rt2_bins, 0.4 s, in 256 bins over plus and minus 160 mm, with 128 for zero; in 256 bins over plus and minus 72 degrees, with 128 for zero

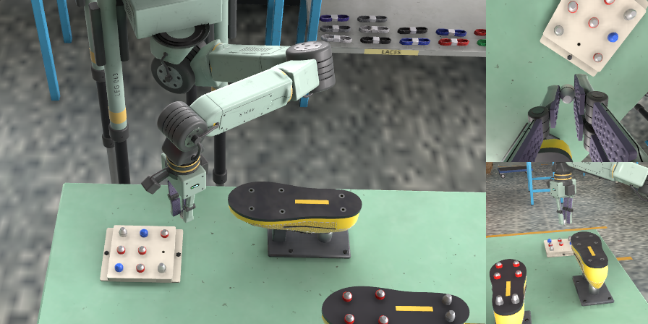R 631 -118 158, 0 0 -100, -97 -22 0, 15. Base. Camera 1590 -390 1460, -61 25 -76, 34 94 4

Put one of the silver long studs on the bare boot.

0 144 186 160 128 128 157 237 128 128 128
